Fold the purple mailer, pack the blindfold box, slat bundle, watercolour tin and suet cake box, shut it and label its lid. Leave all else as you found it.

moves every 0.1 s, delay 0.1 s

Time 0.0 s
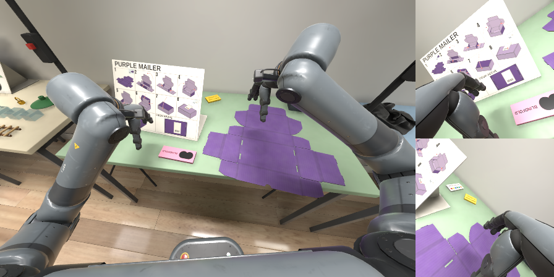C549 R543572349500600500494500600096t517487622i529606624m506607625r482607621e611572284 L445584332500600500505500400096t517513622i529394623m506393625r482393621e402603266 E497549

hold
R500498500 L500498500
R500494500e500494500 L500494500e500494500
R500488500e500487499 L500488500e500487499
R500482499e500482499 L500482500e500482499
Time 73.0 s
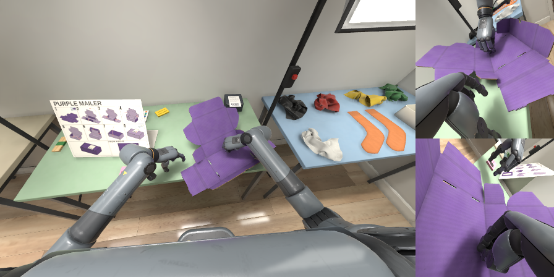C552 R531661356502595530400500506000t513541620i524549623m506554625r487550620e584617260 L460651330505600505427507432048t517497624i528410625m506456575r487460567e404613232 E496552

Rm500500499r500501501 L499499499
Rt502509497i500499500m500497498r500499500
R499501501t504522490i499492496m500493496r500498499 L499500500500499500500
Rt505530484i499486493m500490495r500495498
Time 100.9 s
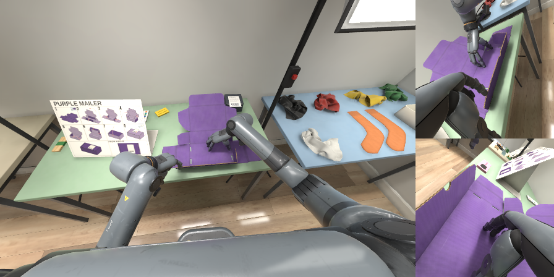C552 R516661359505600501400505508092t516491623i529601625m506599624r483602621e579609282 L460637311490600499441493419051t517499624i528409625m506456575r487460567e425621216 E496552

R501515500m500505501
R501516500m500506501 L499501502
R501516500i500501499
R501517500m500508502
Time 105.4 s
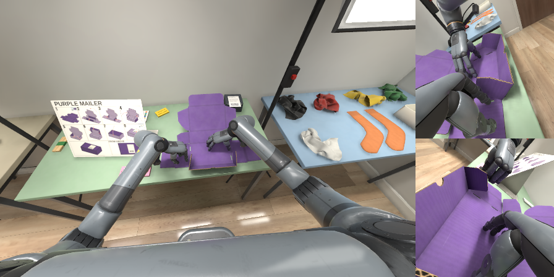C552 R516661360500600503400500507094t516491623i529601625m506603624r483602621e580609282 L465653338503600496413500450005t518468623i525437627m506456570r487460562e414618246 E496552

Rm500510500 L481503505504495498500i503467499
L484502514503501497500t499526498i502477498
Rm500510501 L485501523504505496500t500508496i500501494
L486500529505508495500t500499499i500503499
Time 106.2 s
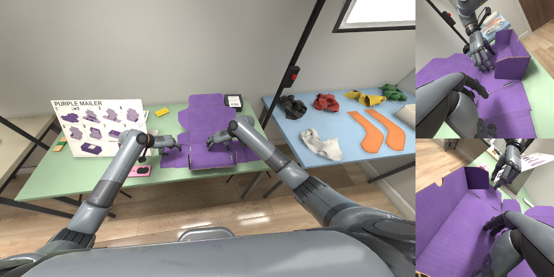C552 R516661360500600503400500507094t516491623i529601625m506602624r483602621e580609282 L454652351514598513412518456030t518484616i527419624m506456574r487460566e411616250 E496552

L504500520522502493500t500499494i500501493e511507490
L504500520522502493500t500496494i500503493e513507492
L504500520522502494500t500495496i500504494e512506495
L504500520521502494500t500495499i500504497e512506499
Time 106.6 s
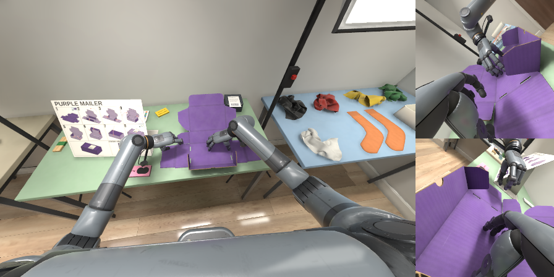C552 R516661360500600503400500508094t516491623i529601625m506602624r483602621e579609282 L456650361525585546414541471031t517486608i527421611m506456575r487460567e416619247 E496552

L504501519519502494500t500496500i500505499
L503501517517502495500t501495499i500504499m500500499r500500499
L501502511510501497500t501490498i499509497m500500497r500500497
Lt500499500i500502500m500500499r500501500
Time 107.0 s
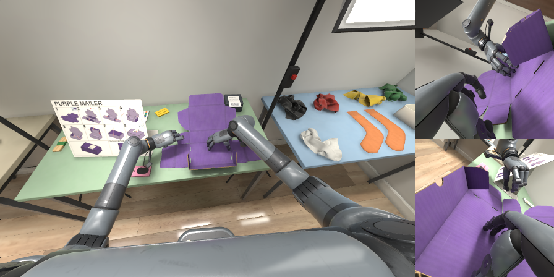C552 R516661360500600503400500507094t516491623i529601625m506602624r483602621e580609282 L458649367532569565417553485024t517481608i527425609m506456575r487460567e419620248 E496552

Lt500496500i500506499m500500498r500500499
Lt499505501i500496502m500500502r500500502
Li500497501
hold
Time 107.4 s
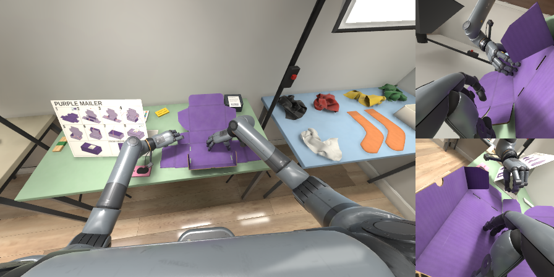C552 R516661360500600503400500507094t516491623i529601625m506602624r483602621e580609282 L458648368533567567417554487017t518477607i526431608m506456573r487460565e420620248 E496552

L499504504t500502500
L499505505
L499505505
hold
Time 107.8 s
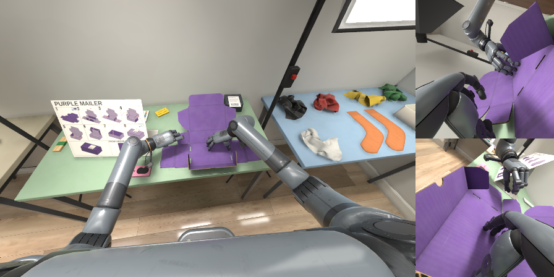C552 R516661360500600503400500507094t516491623i529601625m506602624r483602621e580609282 L458649368533567567417554487023t517481608i526427609m506456575r487460567e420620248 E496552

hold
hold
L497514513500501499500
L496524522500502499500
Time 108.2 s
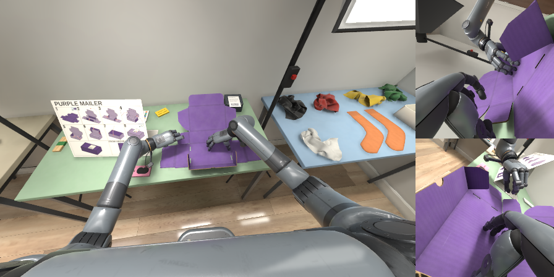C552 R516661360500600503400500508094t516491623i529601625m506602624r483602621e580609282 L458650369533567567417554487023t517481608i526427609m506456575r487460567e420620249 E496552

Rm500510501 L500521520500502499500
R500520499 L505512513
L509505505
R500520499 L510500501
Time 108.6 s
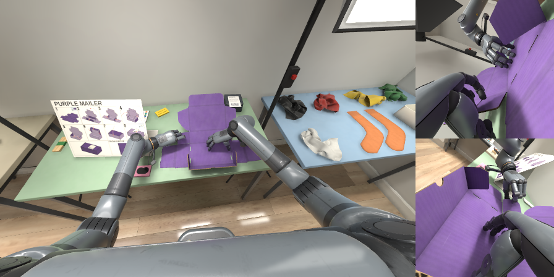C552 R516661360500600503400500507094t516491623i529601625m506602624r483602621e580609282 L459656375536566567418556489023t517481608i526427609m506456575r487460567e423619257 E496552

L510495496498501501500
L510490492497502501500
L511489490496503502500
L514491491495504504500
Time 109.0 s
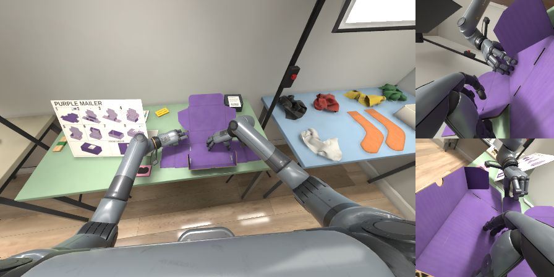C552 R516661360500600503400500507094t516491623i529601625m506602624r483602621e580609282 L465651370536569563416553490023t517481608i526427609m506456575r487460567e422620253 E496552

L517492494494505505500
L520494497493504506500
L522497501491502509500
L524500505490499512500
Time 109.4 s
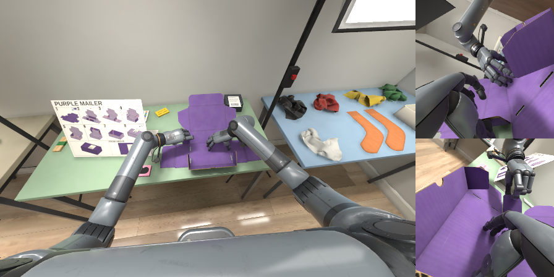C552 R516661360500600503400500507094t516491623i529601625m506602624r483602621e580609282 L473648367531578554410543489024t517481608i526427609m506456575r487460567e421619255 E496552

L524503508489495514500
L524504511489492515500
L522506513491493513500
L520508514493495509500
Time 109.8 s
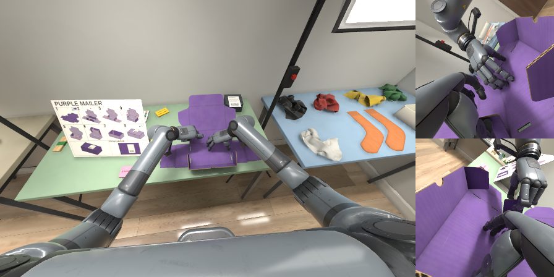C552 R516661360500600503400500507094t516491623i529601625m506602624r483602621e580609282 L482649369512589544405524477024t517481608i526427609m506456575r487460567e424618261 E496552

L517511515494497504500t500499500
L514514516495499501500
L511516517496500500500
L509517516497500500500e507492517
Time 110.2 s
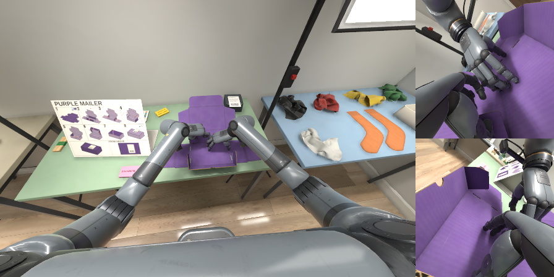C552 R516661360500600503400500507094t516491623i529601625m506602624r483602621e579609282 L489654375505593536405516472023t517481607i526427609m506456575r487460567e432615272 E496552

Le502494510
L498504503
L490493494502500499500
L482486486504500499500
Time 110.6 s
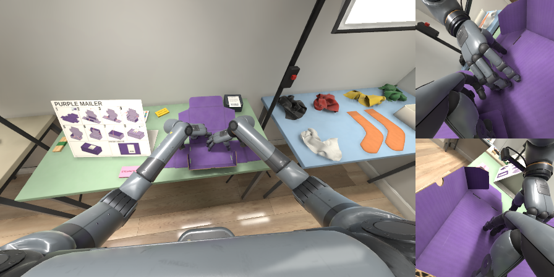C552 R515661360500600503400500507094t516491623i529601625m506603624r483602621e579609282 L489654375505593537405516472023t517480607i526427609m506456575r487460567e431614272 E496552

L475486483507502495500
L470491485509506490500
L467497489512509483500t500501500
L467500493512509480500
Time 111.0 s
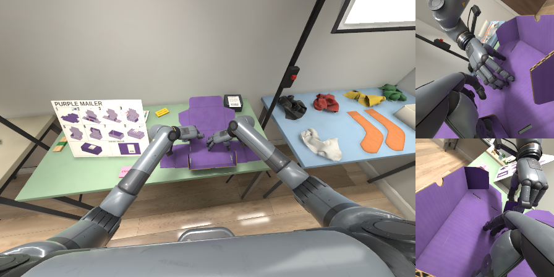C552 R516661360500600503400500507094t516491623i529601625m506603624r483602621e579609282 L480649369516587547406528481023t517480608i526427609m506456575r487460567e423617262 E496552

Rm500509501 L477499496500504492500
L490496498485499508500
L499494498476496517500
Rm500511501 L501493499474495520500
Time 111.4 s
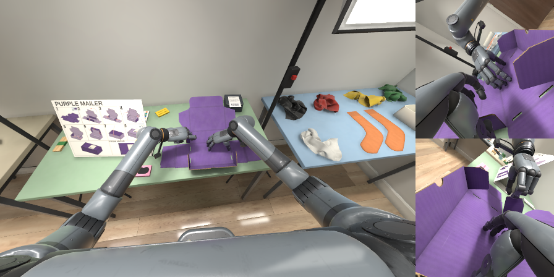C552 R516661360500600503400500507094t516491623i529601625m506602624r483602621e579609282 L473646364517592536406526480024t517481608i526427609m506456575r487460567e413613262 E496552

L500490504478498517500
L500486510483502511500
L501483516487507506500
Rm500510501 L502482518490509503500
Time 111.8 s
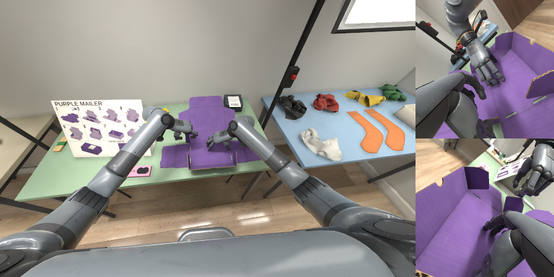C552 R516661360500600503400500507094t516491623i529601625m506602625r483602621e579609282 L473641365500599513403503477024t517481608i526427609m506456575r487460567e414607274 E496552

L501489513494506501500
L500498507
hold
hold
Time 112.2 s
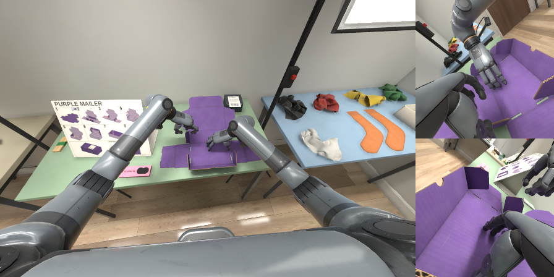C552 R516661360500600503400500507094t516491623i529601625m506602625r483602621e579609282 L473636368499600506401500484024t517481608i526427609m506456575r487460567e417601284 E496552

L499503503
hold
Lt500501503i500496505m500500504r500500501
L499503504t500509512i501486514m500498520r500501513
Lt500522515i502475515m500478541r500487540
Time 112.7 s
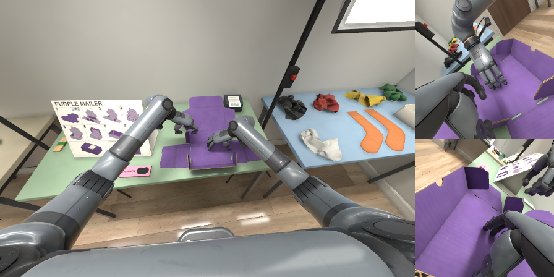C552 R516661360500600503400500507094t516491623i529601625m506602625r483602621e579609282 L473636368499600506401500484025t517482609i527424612m506456577r487460568e417601284 E496552

Lt500527511i502473508m500445544r497456552
Lt500522503m500446529r495439540
Lt500512499m500462509r496450516
Lm500481500r497471501
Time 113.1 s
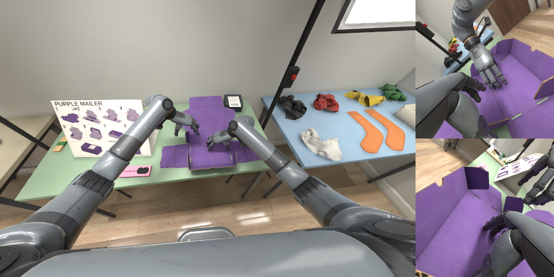C552 R516661360500600503400500507094t516491623i529601625m506602625r483602621e579609282 L473636368499600506401500484096t517511622i529394624m506403626r483406623e417601284 E496552

Lr499487498
Lm500494499
R500519499 Lt500498501i500502501m500501500r500500499
R500515499 L499504504t500496501m500501500
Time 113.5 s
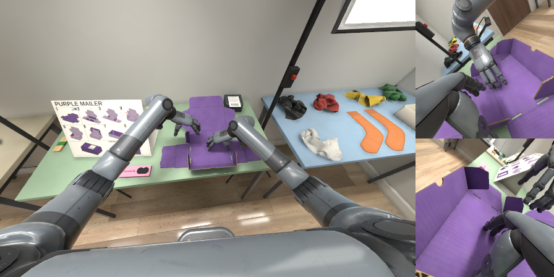C552 R516661360500600503400500507094t516491623i529601625m506602625r483602621e579609282 L474636368499600506401500484096t517512622i529395624m506394625r482394621e417601284 E496552

R500511499m500510500 L499505504499501500500t500498501m500502500
R499507499 L499506504t500497501i500503501m500500499r500503500
R498505499 L499505503t500494502i500505502m500501500r500505500
R494504497 L500504502t500498501i500503501m500501500r500502500
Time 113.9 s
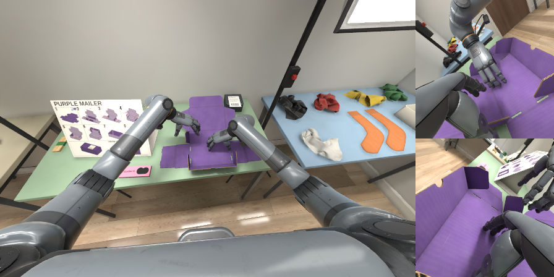C552 R516661358503600502400503508096t516491623i529601625m506607625r483602621e580609281 L473638368499600505401500485095t517508623i529398625m506395624r483398621e418601283 E496552

R489503494m500504500 L500504502t500496500i500504500m500505500r500505500
R486503492m500501500 L500504501t500498500i500502499
R486504492m500499500 L500504501499500500500i500501499m500507500r500505500
R490506494m500497500 L500504501i500498498m500505500r500504500
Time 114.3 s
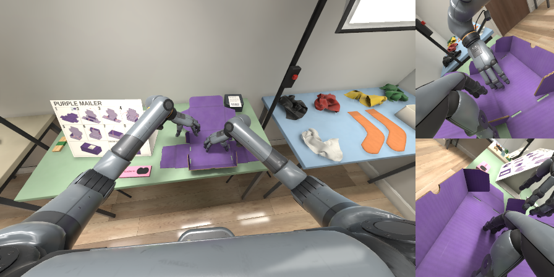C552 R511660356505600501400505508096t516491623i529601625m506608625r483602621e578610281 L474639368499600505401500485085t517505624i528406627m506400624r483403621e419601283 E496552

R494509496m500497500 L500504502t500497500i500499498m500505500r500505500
R498511497m500498500 L500505502t500503499i501494498m500505500r500505500
R500513497m500499500 L500505502t500506499i501492498m500505500r500505500
R501515497m500499501 L499505502m500505500r500504500
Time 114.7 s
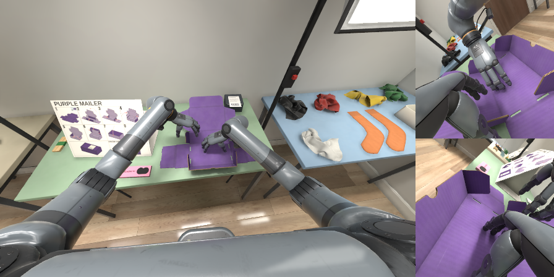C552 R510661356504600502400504509095t516491623i529601625m506605624r483602621e578610281 L474641369499600504401500485083t517504624i528403626m506406624r483408621e419601284 E496552

R501516497m500498502 L499506502m500505500r500505500
R501517497 L499506502499500500500m500505500r500504500
R501518497i500501500m500498503 L499506503m500505500r500505500
Rm500498503 L499506504m500505500r500504500
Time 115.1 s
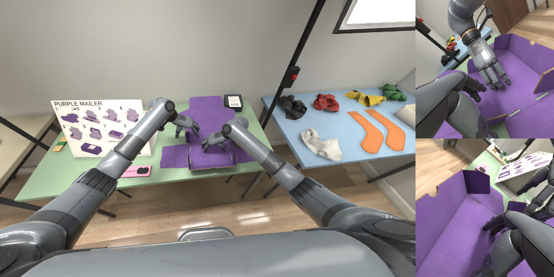C552 R509662357501600503400501508094t516491623i529601625m506604623r483602621e577610281 L473643369499600504401499485088t517510623i529397625m506413625r484414621e420601285 E496552

Rm500498503 L499506503m500505500r500505500
R501518497m500498504 L498506503m500505500r500504500
Rm500498504 L498506502m500505500r500505500
Rm500498504 L499506502m500505500r500504500
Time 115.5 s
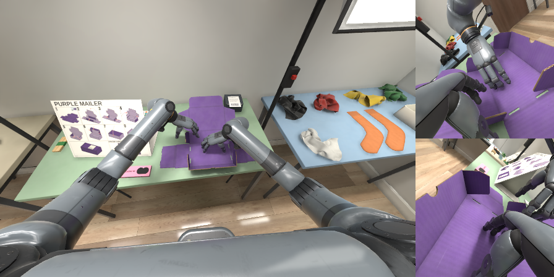C552 R509662357500600503400500508094t516491623i529602625m506602624r483602621e577611281 L473644370499600504401500485085t517510623i529397625m506419625r484420621e420601285 E496552

L500506503t500494502i500501501m500501500r499494500
L500506503t500488502i500505501m500501499
L500505503t500493500i500504500m500505500r500505500
Rm500500503 L499506502t500491499i499508499m500505500r501511500
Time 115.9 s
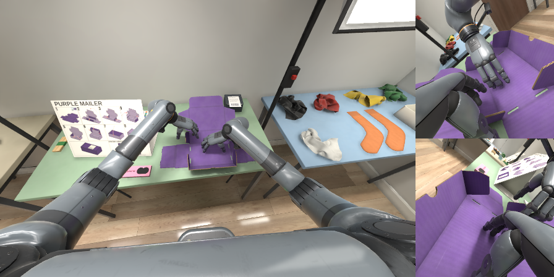C552 R509661357500600503400500508094t516491623i529602625m506601624r483602621e577611281 L473646370499600504401499485075t517502625i528401625m506421624r484415621e420601285 E496552

L500505502t500494499i499510500m500506501r501512500
L500505503t500490499i499511499m500505500r500505500
Rm500501503 L500505503t500488500i499512500m500505500r500505500
L500505503t500488500i499511500m500505500r500505500
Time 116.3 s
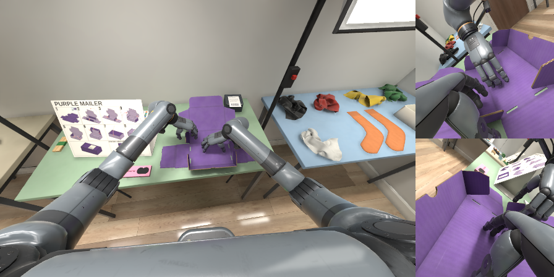C552 R509661357500600503400500508094t516491623i529602625m506601624r483602621e577611281 L473647370499600504401499485056t517492623i527413625m506428625r485428621e421601285 E496552

L500505502t500488500i499513500m500505500r500505500
R503519497 L500505502t500489500i499512500m500505500r500505500
Rm500501503 Lt500489500i499512500m500505500r500505500
Rm500501503 L499504503t500490500i499512500m500505500r500505500
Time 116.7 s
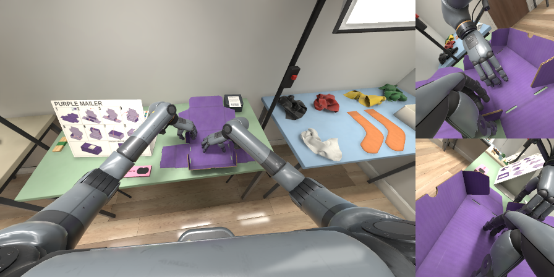C552 R509661357500600503400500508094t516491623i529602625m506602625r483602621e577611281 L473649370499600504401499485028t517477624i526429625m506435625r486435621e421602285 E496552

Lt500489500i499512500m500505500r500505500
Rm500501503 Lt500490500i499506500m500505500r500505500
Lt500496500i499506500m500504500r500504500
Rm500502502 Li500502500m500501500
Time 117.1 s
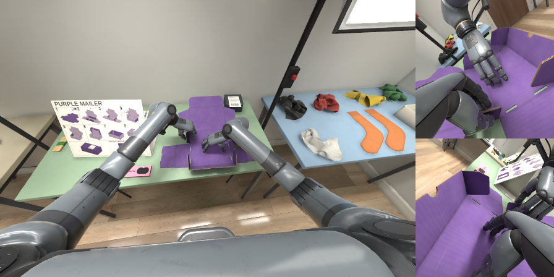C552 R509661357500600503400500508094t516491623i529602625m506602625r483602621e577611281 L473649370499600504401499485010t517467624i525439625m506440625r486440621e421601285 E496552

Lt500495498i500505499m500502499
Lt501489497i499507498m500504499
R502519497 Lm500504499r501506500
Lt501488496i499507497m500504498
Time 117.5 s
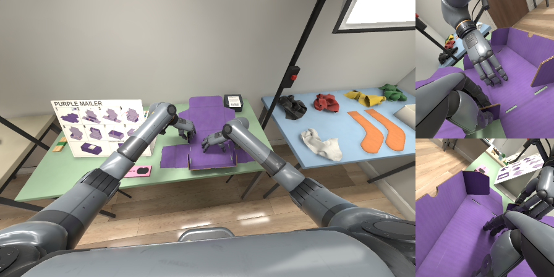C552 R509661357500600503400500508094t516491623i529602625m506602625r483602621e577611281 L473649370499600504401499485001t517461622i524445624m506443624r486441621e421602285 E496552

L499503502t501488495m500504498r500504498
Lt501487495i499507497m500505498r500505498
hold
Lr500504499
hold
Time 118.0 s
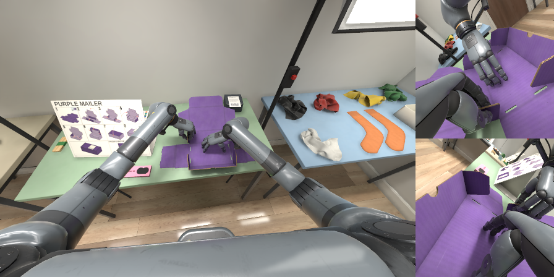C552 R509661357500600503400500508094t516491623i529602625m506602625r483602621e577611281 L473649370499600504401500485000t517461622i524446623m506444624r487443622e421602285 E496552

Li500506498r500505498
hold
Rm500501502
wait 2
L499504495501499500500
L500505487504499500500
L501507483505500501500
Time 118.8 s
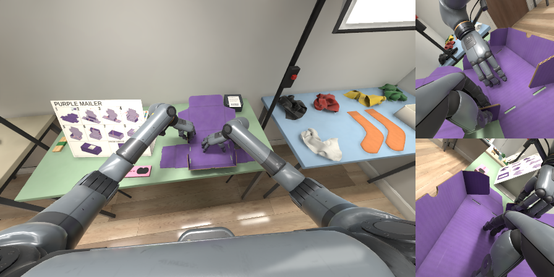C552 R509661357500600503400500508094t516491623i529602625m506602624r483602621e577611281 L473649368499600506401500485000t517461622i524447624m506445624r487443621e420602283 E496552

L501509484505500501500
L501511485505500500500t504487496m500503499r500504498
L500513486504500501500
L500515487504499501500e497512479
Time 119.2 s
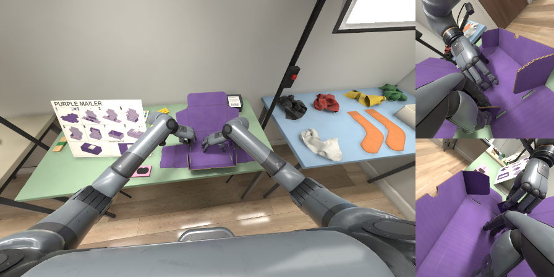C552 R509661357500600503400500508094t516491623i529602625m506603624r483602621e577611281 L474652361497599516401500485000t516461622i524447624m506445624r487444621e415608272 E496552

L500517488504499501500t505486495m500504499r500502499
L500519490504500501500
Rm500500502 L500519492504500500500
L499514495502500500500
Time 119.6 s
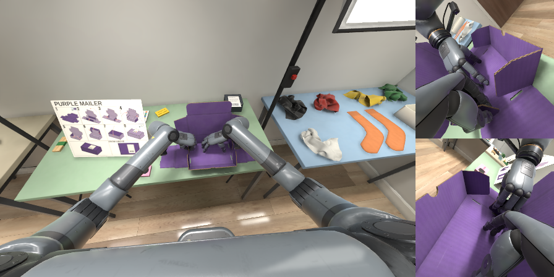C552 R509661357500600503400500508094t516491623i529602625m506603624r483602621e577611281 L475657357496597523401500485000t517461623i524446624m506445624r487443621e415611266 E496552

hold
hold
L499510499t506478490i499512495m500508496r500503499
Rm500500503 L499513499t507469484i499517493m500510495r500505498
L499514499t507469483i499517492
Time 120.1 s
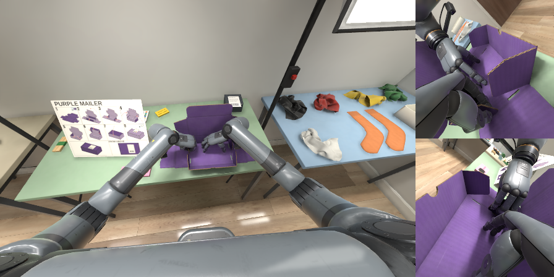C552 R509661357500600503400500508094t516491623i529602625m506602624r483602621e577611281 L475658356496597525401500485000t516460622i524447624m506445624r487443621e414612264 E496552

L499514499t505469483i499518491
Lr500504499
L499514499
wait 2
R502502497t500501501i500499500m500499503r500499500
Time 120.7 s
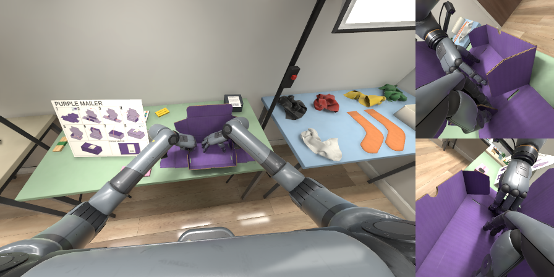C552 R509661357500600504400500509094t516491623i529602625m506602624r483602621e577611281 L475658357496597526401500485000t515460622i524447623m506445624r487444621e414613265 E496552

R501485496t500502501i500498500m500498502r500498500
R499466498t500507502i500497501m500496500
R499453499499500497500t500514503i500494502m500496499r500498500
R504459492501504498500t501524503i499488503m500494499
